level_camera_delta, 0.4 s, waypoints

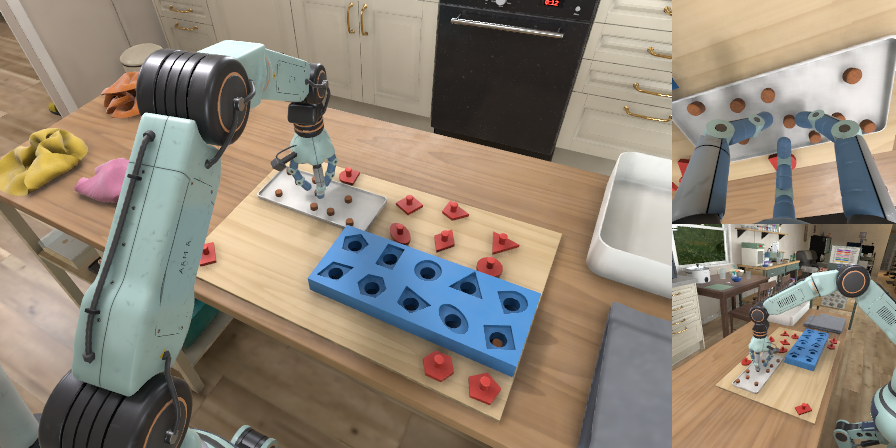R -98 680 786, 0 100 0, -24 0 97, 30, tips 0 -23 147, 20 12 146, -19 11 146. Base. Camera 1526, -6 71 70, 100 8 0

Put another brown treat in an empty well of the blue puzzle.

R500516500500500500499t500500500i499500500m500500500 B500500500
